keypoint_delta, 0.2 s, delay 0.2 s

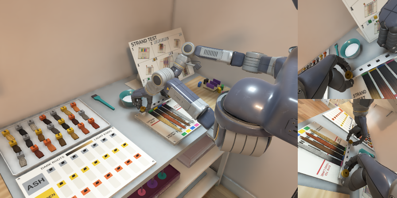R 124 633 994, 1 100 1, -84 1 -55, 28, tips 15 25 125, 23 68 126, 6 68 125, -10 40 64, -21 39 59. L -5 634 868, 1 100 0, 75 -1 -66, 28, tips 15 -25 124, 24 -68 126, 7 -69 126, -10 -41 62, -21 -40 57. Base. Camera 692, 2 56 83, 100 -3 0

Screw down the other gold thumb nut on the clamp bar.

R499500499482500521514500480t500500500i500500500m500500500r500500502l500500500 L500499501503501524490500479t500500500i500500500m500500500r500500503l500500502 B500500500
